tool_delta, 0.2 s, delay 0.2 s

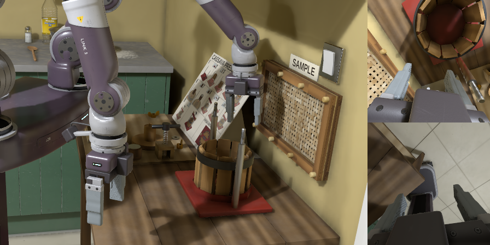R -117 482 865, 0 100 0, -26 0 -96, 94. L 197 423 1295, 10 100 -1, -92 9 38, 66. Base. Camera 624, 2 33 94, 100 -7 0

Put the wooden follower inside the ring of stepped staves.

R500500500500500500500 L416572507496499482500 B500500500
